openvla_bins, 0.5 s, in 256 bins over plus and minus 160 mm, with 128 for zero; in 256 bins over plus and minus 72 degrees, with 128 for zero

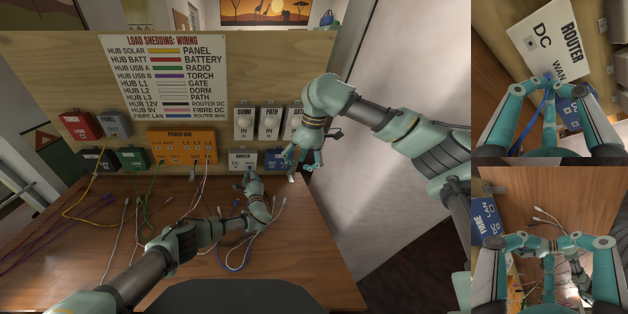R 222 27 542, 1 80 59, -50 52 -70, 29, tips 0 -23 133, 19 11 133, -20 11 132. L 74 75 764, -5 -63 77, -6 -77 -63, 0, tips 0 7 147, 9 -5 147, -6 -2 146. Base. Head 0 36. Camera 610, 0 -81 -59

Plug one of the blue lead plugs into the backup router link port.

128 128 128 128 128 128 51 128 128 128 128 128 128 128 128 128 128 128 125 128 128 128 49 128 155 136 155 113 140 100 112 140 128 128 128 128 128
